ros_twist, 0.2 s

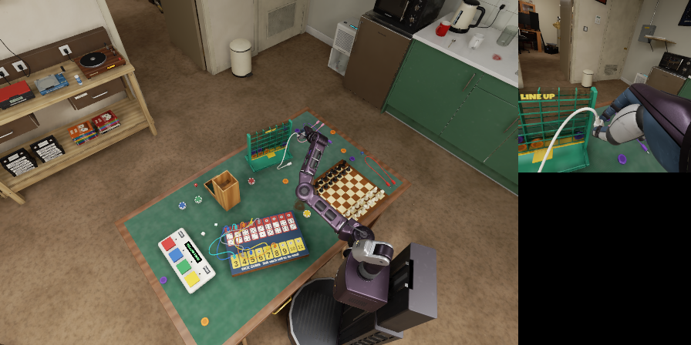R 464 -665 296, 54 -11 -83, 12 -97 21, 1, tips 13 30 105, 13 50 106, 6 38 55, -9 35 49, -18 35 44. Base. Camera 320 444 1472, 19 -56 -81, -95 -32 0

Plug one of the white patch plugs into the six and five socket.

twist: {linear: {x: 0.003, y: -0.010, z: 0.120}, angular: {x: 0.22, y: -0.64, z: -0.24}}
gripper: {position: 0.000}
thumb: {thumb_x: 0.000, thumb_y: 0.000, thumb_z: 0.000}
index: {index_x: 0.000, index_y: 0.000, index_z: 0.000}
middle: {middle_x: 0.000, middle_y: 0.000, middle_z: 0.000}
ring: {ring_x: 0.000, ring_y: 0.000, ring_z: 0.000}
little: {little_x: 0.000, little_y: 0.000, little_z: 0.000}
cmd_vel: {linear: {x: 0.000, y: 0.000}, angular: {z: 0.00}}
